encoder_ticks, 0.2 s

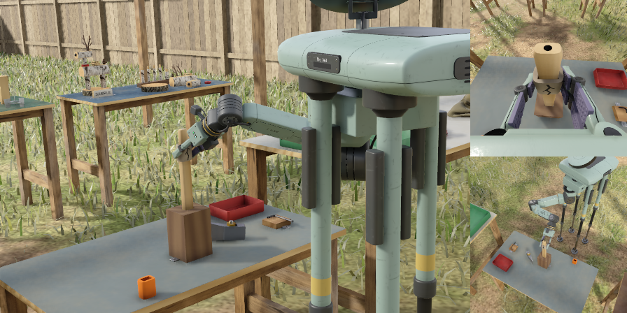R joints 38 80 -72 126 -136 82 59, 767 221 329, 75 32 -58, 38 -92 -1, 43. Torso joints 617. Base. Camera -1097 818 784, 90 -37 -24, -39 -92 -4
2475,2957,1230,3477,505,2986,2718,43,617,0,0,2048

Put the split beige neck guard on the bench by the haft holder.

2473,2962,1236,3475,511,2989,2717,39,617,0,0,2048
